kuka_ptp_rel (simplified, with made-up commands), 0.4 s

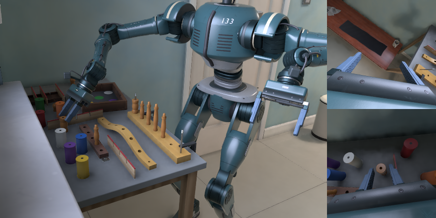R joints 70 54 -90 93 35 -52 -110, 604 -316 62, 66 -11 -74, -17 -99 0, 42. L joints 71 100 -74 135 61 -58 -129, 404 391 205, 63 6 -78, 9 -100 -1, 110. Torso joints 358. Base. Camera 1214 630 586, -72 -56 -41, -63 77 5

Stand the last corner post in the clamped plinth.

R: PTP_REL {A1 -1.71, A2 -3.09, A3 -0.36, A4 -6.15, A5 -0.74, A6 3.49, A7 -0.42}
